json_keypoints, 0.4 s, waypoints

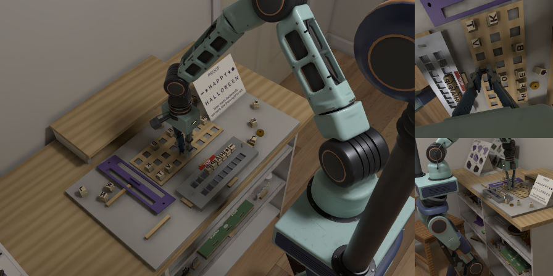R 503 35 54, 0 0 -100, 100 0 0, 15. Base. Camera -126 626 1095, 44 -49 -76, -76 -65 -2
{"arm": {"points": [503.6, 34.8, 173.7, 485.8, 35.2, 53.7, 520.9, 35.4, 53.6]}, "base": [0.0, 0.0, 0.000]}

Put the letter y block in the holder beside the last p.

{"arm": {"points": [502.6, 36.1, 184.7, 488.7, 36.1, 64.7, 516.7, 36.0, 64.7]}, "base": [-0.1, -0.1, 0.000]}
